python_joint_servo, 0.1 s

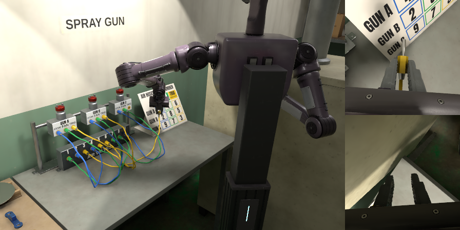R joints -35 12 -11 138 2 -74 111, 354 -172 215, 45 6 -89, -89 12 -44, 28. L joints 2 73 -28 109 -38 -28 91, 477 363 179, 50 -3 -87, -6 -100 0, 16. Torso joints 904. Base. Camera -1105 417 846, 91 -8 -40, -7 -100 3
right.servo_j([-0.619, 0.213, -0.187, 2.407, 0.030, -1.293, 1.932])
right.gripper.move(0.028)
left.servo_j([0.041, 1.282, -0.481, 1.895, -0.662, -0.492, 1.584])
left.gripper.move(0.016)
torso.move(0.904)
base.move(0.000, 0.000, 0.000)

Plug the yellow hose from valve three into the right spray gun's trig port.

left.servo_j([-0.040, 1.394, -0.435, 1.977, -0.651, -0.541, 1.813])
left.gripper.move(0.000)
